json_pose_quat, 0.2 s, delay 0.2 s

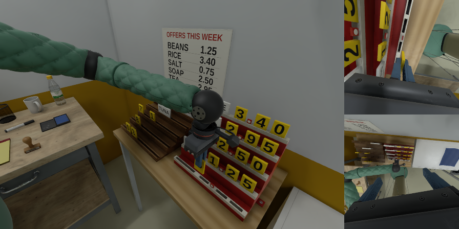R 654 -231 677, 0 0 -100, 0 -100 0, 110. L 542 -147 70, 0 1 -100, -95 30 1, 7. Camera 199 -256 474, 72 45 -53, 51 -86 -3
{"right": {"position": [0.654, -0.231, 0.677], "rotation": [0.000, 1.000, 0.000, -0.001], "gripper": 0.110}, "left": {"position": [0.542, -0.147, 0.070], "rotation": [0.000, 0.591, -0.807, -0.003], "gripper": 0.007}}

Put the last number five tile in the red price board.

{"right": {"position": [0.654, -0.231, 0.678]}, "left": {"position": [0.519, -0.243, 0.055], "rotation": [0.000, 0.591, -0.807, -0.001], "gripper": 0.000}}
